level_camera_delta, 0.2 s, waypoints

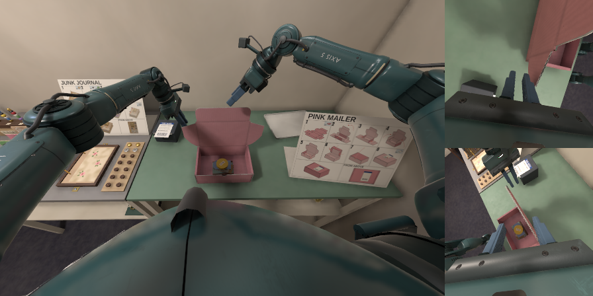R 38 281 459, -59 80 9, 30 11 95, 55. L -168 431 503, 33 94 0, 3 -1 -100, 15. Base. Head -9 50. Camera 627, 0 77 64, 100 0 0

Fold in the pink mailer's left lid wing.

R503508513510474504500 L500528497501500501500 B500501499 E500500
